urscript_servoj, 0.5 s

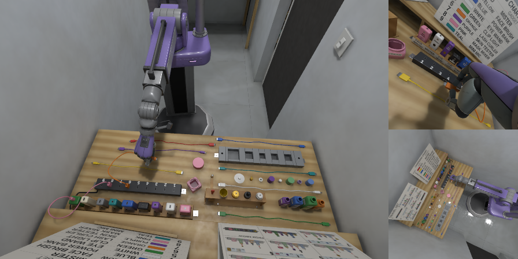R joints 11 81 51 -8 -44 9, 677 -125 113, 0 -4 -100, 96 -29 1, 0, tips 18 36 104, 19 59 104, 7 32 71, -8 28 65, -17 31 57. Torso joints 692. Base. Camera 1054 48 891, -55 3 -83, 9 100 -2
servoj([0.1911, 1.4212, 0.051, -0.1346, -0.7747, 0.1598])
rq_move(255)
set_thumb([0.018, 0.036, 0.104])
set_index([0.019, 0.059, 0.104])
set_middle([0.007, 0.032, 0.071])
set_ring([-0.008, 0.028, 0.065])
set_little([-0.017, 0.031, 0.057])
set_torso([0.692])
set_base([0.000, 0.000, 0.0000])

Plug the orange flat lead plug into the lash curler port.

servoj([0.1297, 1.5201, 0.137, -0.7058, -0.9624, 0.1928])
rq_move(254)
set_thumb([0.018, 0.044, 0.099])
set_index([0.021, 0.049, 0.098])
set_middle([0.007, 0.033, 0.070])
set_ring([-0.009, 0.029, 0.062])
